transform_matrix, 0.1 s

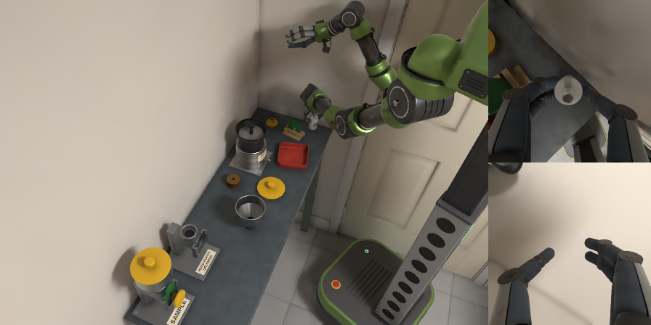R 661 24 512, 63 73 -28, -23 51 83, 45, tips 0 -32 146, 12 31 146, -12 31 146. L 609 -131 64, 30 -17 -94, -50 -87 0, 31, tips 0 24 144, 12 -23 146, -12 -24 146. Base. Camera -188 1100 1376, 47 -46 -75, -70 -71 -1
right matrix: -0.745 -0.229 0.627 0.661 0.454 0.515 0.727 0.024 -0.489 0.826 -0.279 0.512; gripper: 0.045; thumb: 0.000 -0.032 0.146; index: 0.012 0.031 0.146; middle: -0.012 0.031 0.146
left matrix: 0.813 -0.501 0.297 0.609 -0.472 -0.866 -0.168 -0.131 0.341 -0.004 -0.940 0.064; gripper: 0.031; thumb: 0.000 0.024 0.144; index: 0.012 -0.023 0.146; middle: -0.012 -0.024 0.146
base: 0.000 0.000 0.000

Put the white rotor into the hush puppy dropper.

right thumb: 0.000 -0.032 0.145; index: 0.012 0.031 0.147; middle: -0.012 0.031 0.147
left matrix: 0.813 -0.501 0.298 0.609 -0.471 -0.866 -0.168 -0.131 0.342 -0.004 -0.940 0.065; gripper: 0.016; thumb: 0.000 -0.005 0.131; index: 0.012 0.000 0.137; middle: -0.012 0.002 0.136
